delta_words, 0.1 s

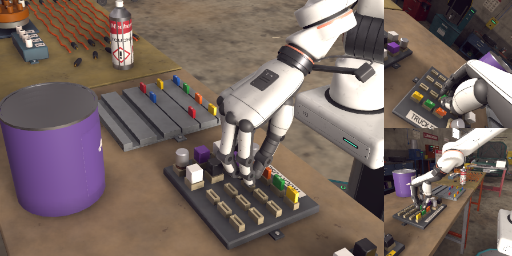R 114 494 669, -6 100 -5, -84 -7 -54, 2, tips 21 55 176, 34 78 179, 9 79 178, -15 60 79, -31 60 72. Base. Camera 532, 1 52 85, 100 -2 0

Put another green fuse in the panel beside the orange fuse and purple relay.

R down 3 away 1 tipaway 0 open 2t500500500i500502500m500501500r500500500l501500500
